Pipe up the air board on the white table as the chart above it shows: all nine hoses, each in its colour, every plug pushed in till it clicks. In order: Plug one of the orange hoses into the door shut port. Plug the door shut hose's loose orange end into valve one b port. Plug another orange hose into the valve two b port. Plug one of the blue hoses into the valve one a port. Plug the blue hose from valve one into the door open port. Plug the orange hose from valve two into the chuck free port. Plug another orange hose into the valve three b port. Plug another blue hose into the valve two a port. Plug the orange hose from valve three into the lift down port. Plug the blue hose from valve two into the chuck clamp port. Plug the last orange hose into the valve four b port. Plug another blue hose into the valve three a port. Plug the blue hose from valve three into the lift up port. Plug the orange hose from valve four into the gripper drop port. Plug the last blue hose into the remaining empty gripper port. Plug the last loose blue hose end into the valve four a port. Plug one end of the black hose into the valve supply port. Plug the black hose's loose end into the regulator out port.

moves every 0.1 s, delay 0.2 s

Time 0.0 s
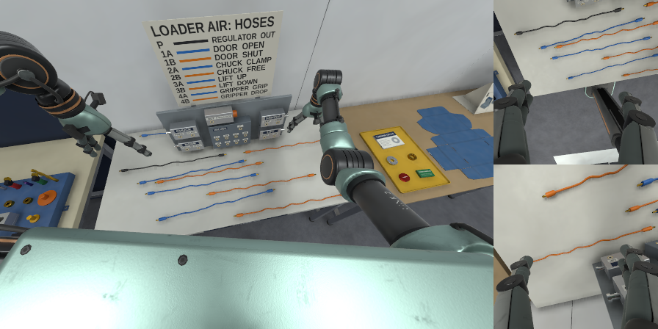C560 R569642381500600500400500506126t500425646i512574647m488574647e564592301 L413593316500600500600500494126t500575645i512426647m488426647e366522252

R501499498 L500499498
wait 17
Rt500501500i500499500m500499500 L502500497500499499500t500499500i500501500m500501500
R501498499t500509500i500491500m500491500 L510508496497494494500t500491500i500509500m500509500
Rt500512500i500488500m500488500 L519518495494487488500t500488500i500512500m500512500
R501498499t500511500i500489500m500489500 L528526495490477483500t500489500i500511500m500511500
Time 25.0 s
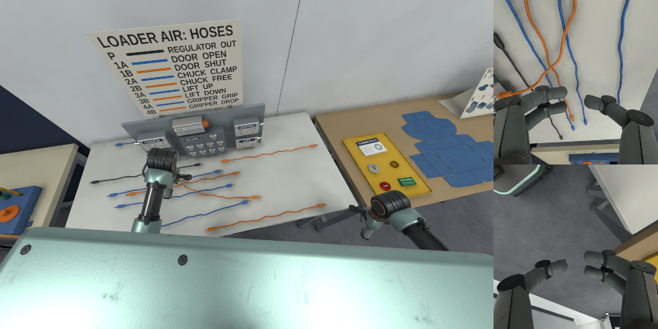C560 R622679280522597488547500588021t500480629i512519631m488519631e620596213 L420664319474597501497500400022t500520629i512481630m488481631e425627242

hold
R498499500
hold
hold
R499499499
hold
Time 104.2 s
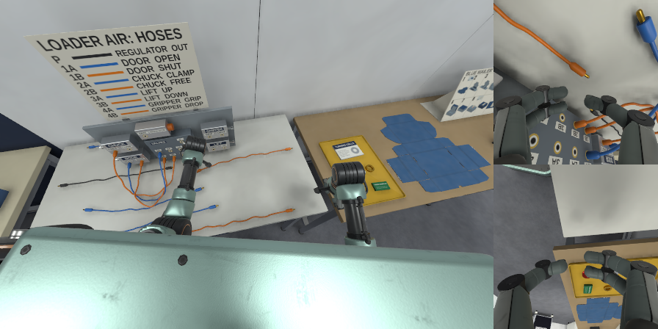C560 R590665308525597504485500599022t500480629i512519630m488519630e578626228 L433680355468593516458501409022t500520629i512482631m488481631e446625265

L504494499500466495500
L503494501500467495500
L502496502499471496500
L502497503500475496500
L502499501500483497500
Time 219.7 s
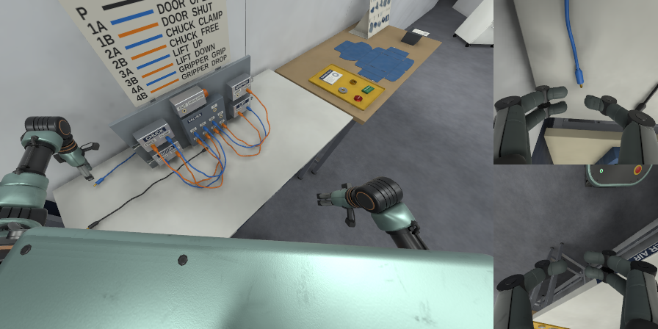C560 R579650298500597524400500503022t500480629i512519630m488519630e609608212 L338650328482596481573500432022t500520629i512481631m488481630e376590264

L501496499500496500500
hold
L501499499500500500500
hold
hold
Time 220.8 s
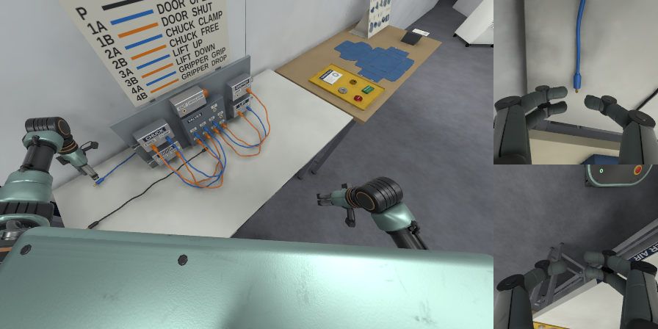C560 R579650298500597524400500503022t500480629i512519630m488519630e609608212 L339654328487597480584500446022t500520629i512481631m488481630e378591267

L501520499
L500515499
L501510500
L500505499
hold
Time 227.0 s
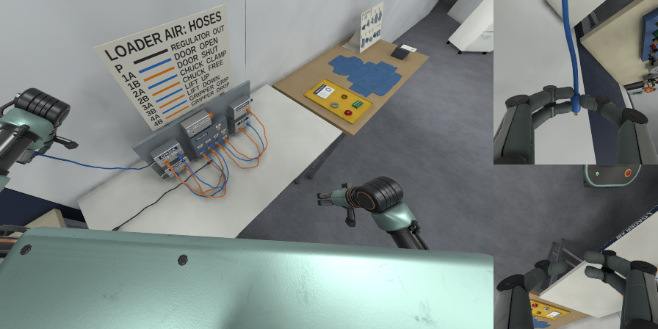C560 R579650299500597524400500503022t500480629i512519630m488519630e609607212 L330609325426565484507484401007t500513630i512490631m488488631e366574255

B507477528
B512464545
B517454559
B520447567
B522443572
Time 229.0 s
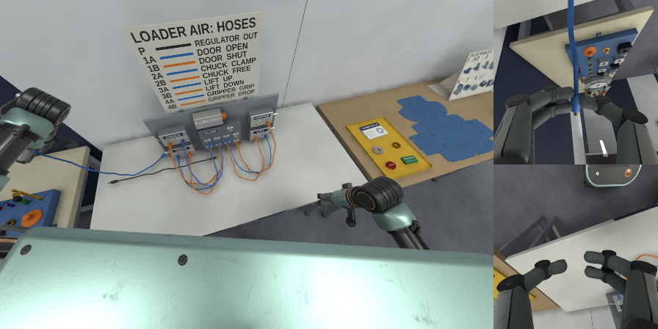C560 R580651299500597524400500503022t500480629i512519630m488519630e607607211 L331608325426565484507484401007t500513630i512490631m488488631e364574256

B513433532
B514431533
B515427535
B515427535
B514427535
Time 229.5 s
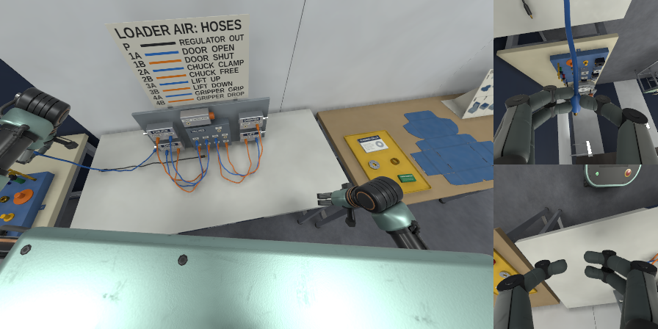C560 R579650299501597524400500503022t500480629i512519630m488519630e606607211 L330609325426565484507484401007t500513630i512490631m488488631e364574256

B514428534
B513434532
B513437530
B512442528
B510446526
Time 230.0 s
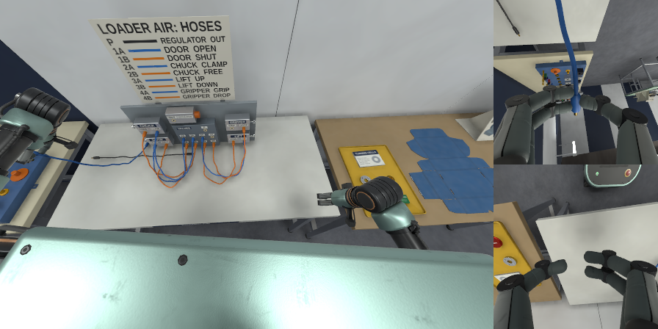C560 R579651299500597524400499503022t500480629i512519630m488519630e605608211 L330608325425565484507484401007t500513630i512490631m488488631e362574256

B509453523
B507460519
B506468515
B504477511
B503485507
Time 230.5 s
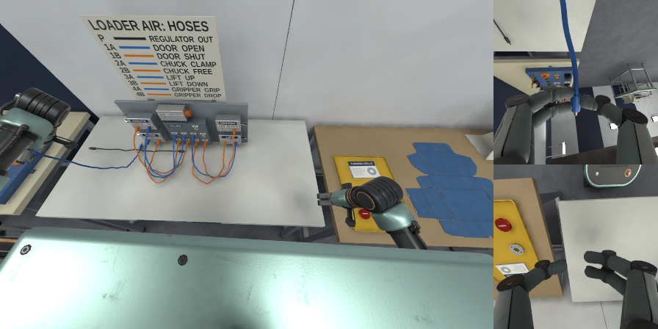C560 R579651298500597524400499503022t500480629i512519630m488519630e606607211 L330608325425565484507484401007t500513630i512490631m488488631e363574255

hold
hold
hold
hold
hold
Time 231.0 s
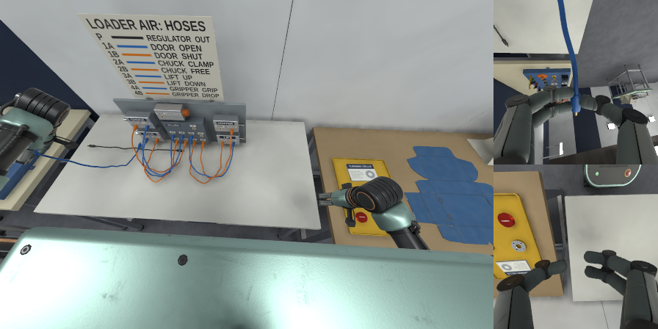C560 R579650298500597524400500503022t500480629i512519630m488519630e609607212 L330609325426565484507484401007t500513630i512490631m488488631e366574255

hold
L499493503500501499500
L494488508500503496500
L487482516500507489500
L483476523500513482500
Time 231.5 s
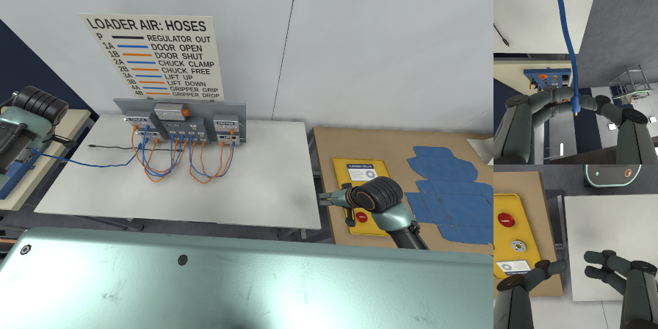C560 R579650299500597524400500503022t500480629i512519630m488519630e609608212 L329607326426566485506484401007t500513630i512490631m488488631e366574255

L480472526500520478500t500485490i500512493
L481474524499524478500t500483488i500514492m500516491
L483476518498528480500t500481486i500515490m500518489
L487479512498531483500
L488480505498533487500t500482487i500515491m500517490
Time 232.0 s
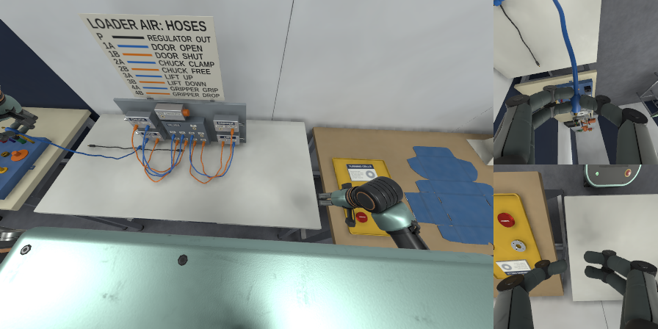C560 R579650299500597524400500503022t500480629i512519630m488519630e609607212 L321596338451587502471486405007t500513630i512490631m488488631e366567261

L490482500498534489500t500485490i500512493m500514492
L493484496498534491500t500486491i500511494m500514493
L495485494499534492500i500511493
L496486494499530494500t500485490i500512493m500514492
L496488495499525495500t500483489i500513492m500516491
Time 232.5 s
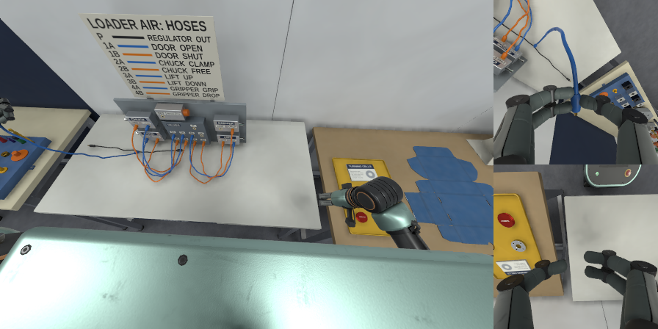C560 R579650298500597524400500503022t500480629i512519630m488519630e609607212 L316588341478596520421495439007t500513630i512490631m488488631e365561264

L497490497499516497500t500481487i500515491m500517490
L499492499499509499500t500483489i500513492m500516491
L500495499
Lt500485490i500511493m500514492
L501498498
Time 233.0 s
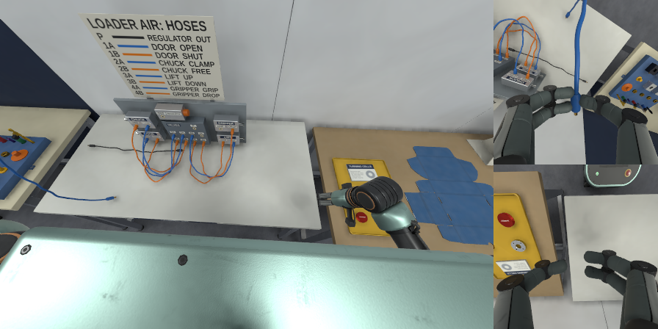C560 R579650298500597524400500503022t500480629i512519630m488519630e609608212 L314583339492597524406500467007t500513630i512490631m488488631e368559271

hold
hold
hold
hold
hold
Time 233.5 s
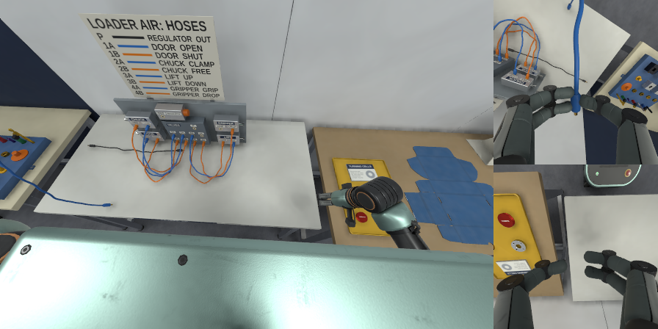C560 R579650298500597524400500503022t500480629i512519630m488519630e609607212 L314583340492597523406500467007t500513630i512490631m488488631e368559272

hold
hold
L505500499500501500500
L512503499500503499500
L525509501499508499500
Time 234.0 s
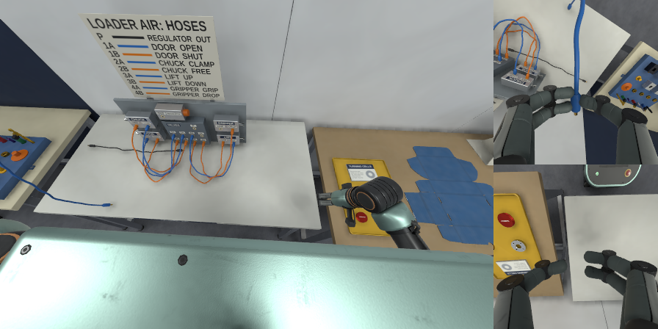C560 R579650298500597524400500503022t500480629i512519630m488519630e609607212 L314583340492597523406500467007t500513630i512490631m488488631e368559272

L538514502497515498500
L549518504495522497500t500484489i500513492m500516491
L553520506495526496500t500482487i500514491m500517490
L557522507495528497500t500480486i500516490m500518489
L557522506495528497500
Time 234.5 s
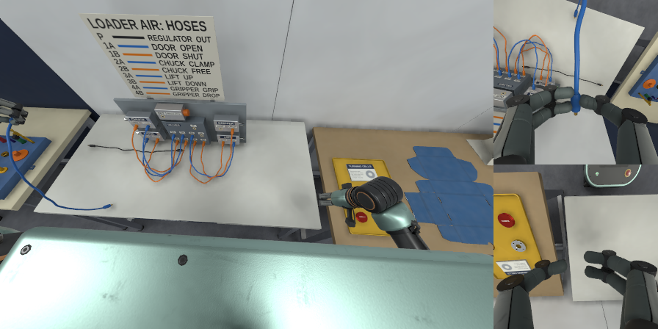C560 R579650299500597524400500503022t500480629i512519630m488519630e609607212 L331590342499598519400501491007t500513630i512490631m488488631e366561265

L556521503496527498500
L556522501497526498500t500482487i500515491m500518490
L557522498499525499500t500481486i500515490m500518489
L557522496500524499500t500480485i500516489
L554521493501522499500t500482487i500515491m500517490
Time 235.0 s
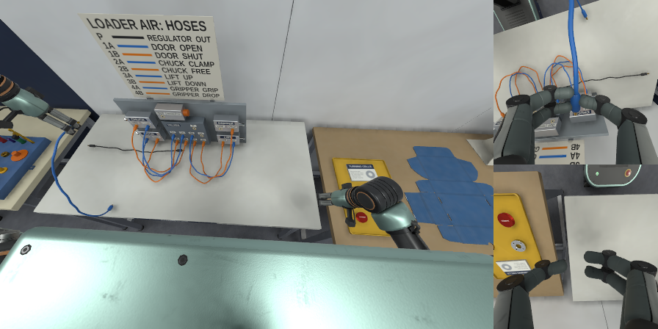C560 R579650298500597524400500503022t500480629i512519630m488519630e609607212 L360603344509599510408505538007t500513630i512490631m488488632e367568263

L555521491502522498500i500514491
L555521489503521498500i500515491
L556522487503521497500t500480485i500516489m500519488
L554521486504520497500
L554521486504520497500
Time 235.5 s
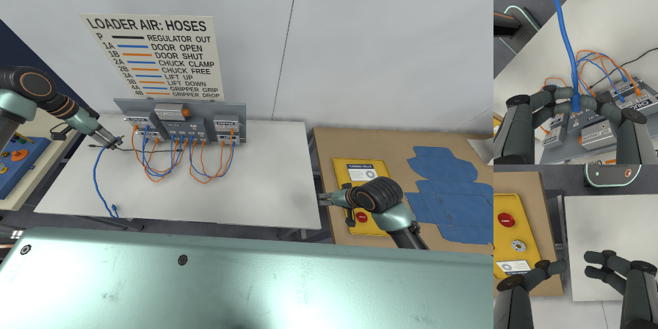C560 R579650298500597524400500503022t500480629i512519630m488519630e609607212 L389615340514599508430504571007t500513630i512490631m488488632e367573259

L553521486504520497500
L554522486504520497500t500482486i500515490m500518489
L551520490503518498500t500485490i500512493m500515492
L549520495502514498500
L545520507501502497500
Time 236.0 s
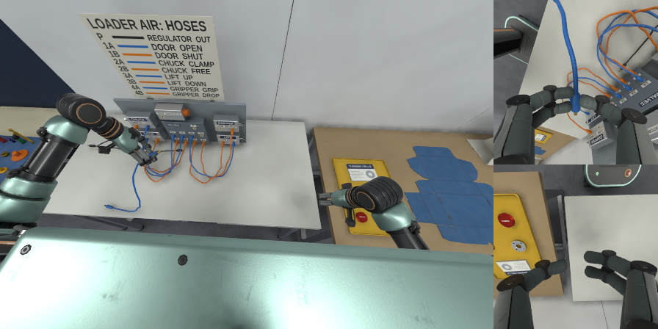C560 R579650299500597524400500503022t500480629i512519630m488519630e609607212 L417626333522597508460501591007t500513630i512490631m488488632e374589257

L540522518499488497500
L536523529497476496500
L535523535495469495500t500484489i500513492m500516491
L534522539494467494500t500482487i500515491m500517490
L534520541494468495500t500480485i500516489m500519488
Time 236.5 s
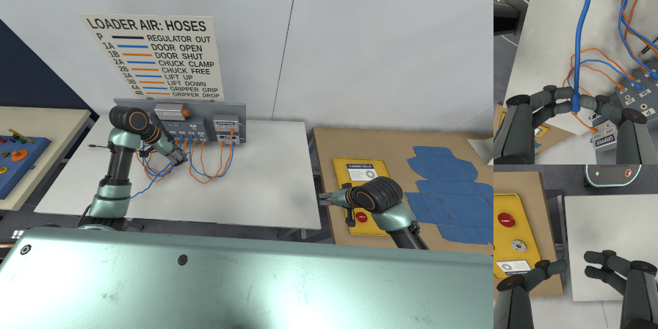C560 R579650299500597524400500503022t500480629i512519630m488519630e609608212 L438638342526596510447506584007t500513630i512490631m488488632e405616265

L535519541493470495500
L537520540493471494500
L537521540495470494500
L534521539496471494500
L527518537498475494500
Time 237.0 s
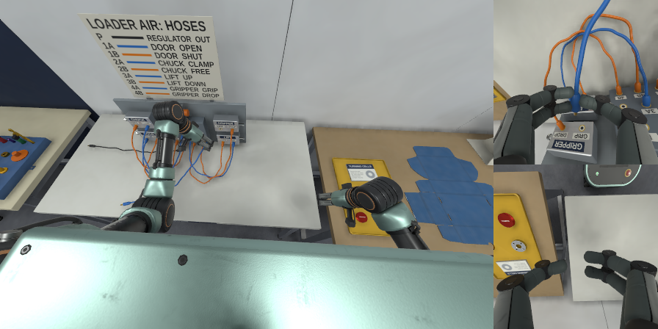C560 R579650298500597524400500503022t500480629i512519630m488519630e609607212 L457649363530595513412522543007t500513630i512490631m488488632e433619278

L518515533499482495500
L508509524501490498500
L503504516501495499500
L499500507
Lt500483488i500514491m500516490
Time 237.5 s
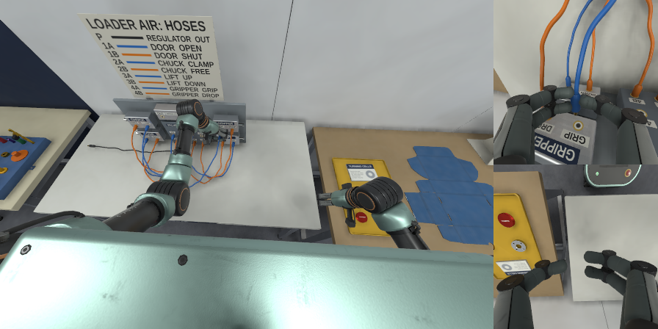C560 R579650298500597524400500503022t500480629i512519630m488519630e609607211 L468657379532593519405530512007t500513630i512490631m488488632e444613288

Lt500485490i500512493m500514492
hold
hold
hold
L498499500
L497499500
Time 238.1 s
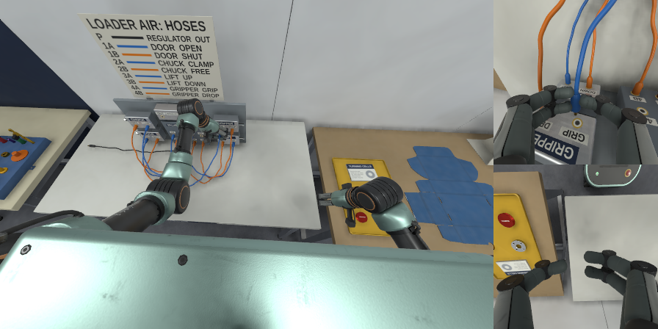C560 R579650298500597524400500503022t500480629i512519630m488519630e609607212 L468657381532593520405530511007t500513630i512490631m488488632e445612290

hold
hold
hold
L499498500
L498497501
L497497503
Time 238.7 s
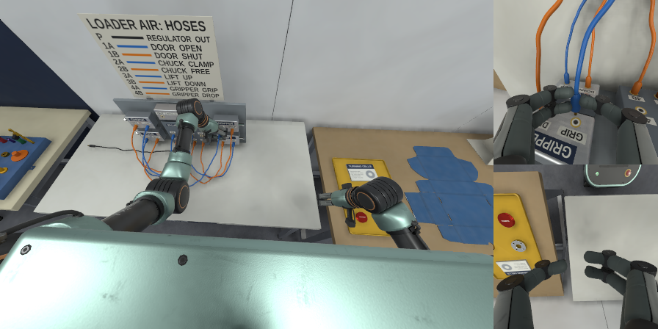C560 R579650298500597524400500503022t500480629i512519630m488519630e609607212 L468657381532593520405530511007t500513630i512490631m488488632e444612290

L498497504
L498497504499500500500
L499497504
L500498505
L500499505
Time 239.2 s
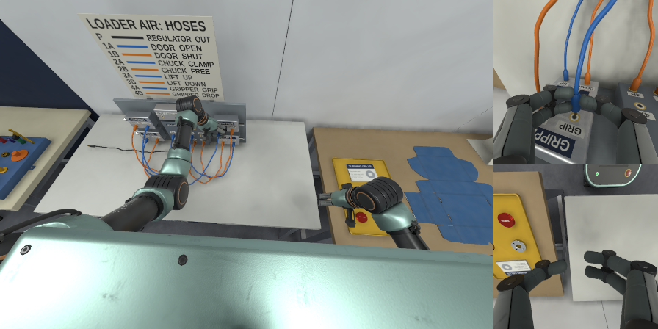C560 R579650298500597524400500503022t500480629i512519630m488519630e609607212 L467656383532593519405530511007t500513630i512490631m488488632e444611292

L500499505
L499498505m500515492
L499498507t500483488i500514491m500517490
L499498507t500481486i500515490m500518489
L499498509t500480485i500516489m500519488
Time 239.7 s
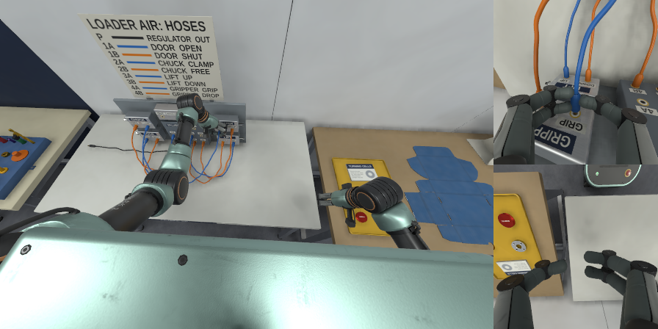C560 R579650298500597524400500503022t500480629i512519630m488519630e609607212 L467656386532593519405530511007t500513630i512490631m488488632e444608296

L499498508
L499497510
L499497511
L499496513
L499496515
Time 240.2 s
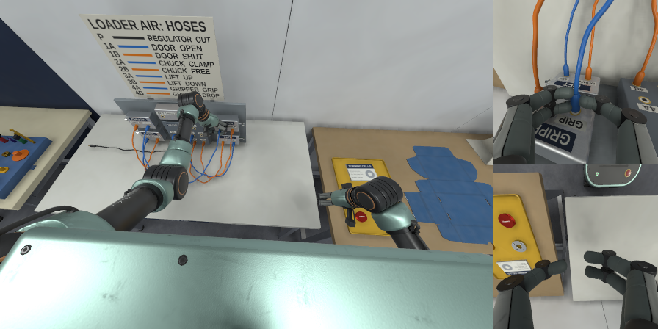C560 R579650299500597525400500503022t500480629i512519630m488519630e609608213 L468656388532593518405530511007t500512630i512490631m488488632e444606299

L499496513
hold
hold
hold
L498496510t500481486i500516490m500518489
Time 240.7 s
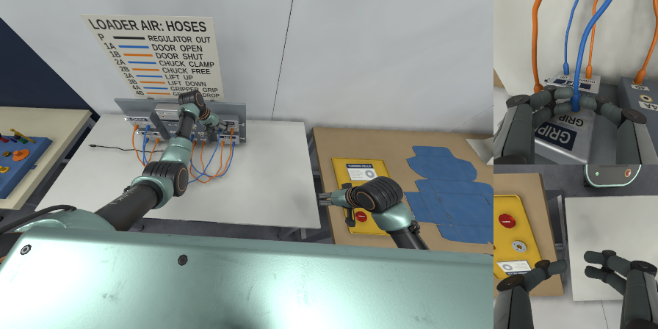C560 R579650299500597525400500503022t500480629i512519630m488519630e609608214 L468656390532593518405530511007t500512630i512490631m488488632e444604302

L498496507t500488491i500509493m500511493
L498496506t500500497i500498497m500500497
L498496504t500507499i500492499m500494499
Lt500508500i500491500m500493499
L498497500t500508501i500492500m500492500
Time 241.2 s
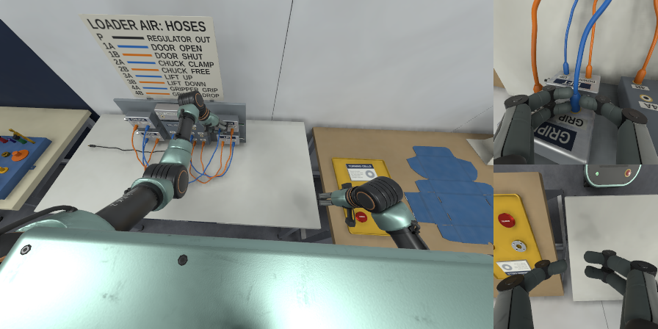C560 R579650299500597524400500503022t500480629i512519630m488519630e609608213 L468656389532593519405530511009t500513629i512488630m488487631e444605299

L497491497t500503500i500496500m500493501
L496486494t500501500i500499500m500494501
L491483489500497501500i500501500m500497501
L485484483500493501500m500501500
L474489474500485502500
